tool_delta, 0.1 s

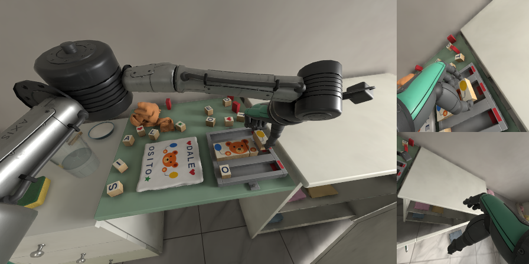R 452 64 33, 0 100 0, 24 0 97, 96, tips 15 -12 123, 21 106 124, 4 106 125, -13 107 122, -28 104 102. L 158 308 287, 1 100 0, 13 0 -99, 33, tips 15 -14 124, 15 -79 125, 6 -45 63, -10 -43 56, -22 -42 51. Base. Head 15 28. Camera 376, -5 70 72, 100 7 0

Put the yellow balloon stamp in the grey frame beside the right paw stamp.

R500500500 L500500510501498500485t501484498i501515498m500500500r500500500l500500500 B500500500
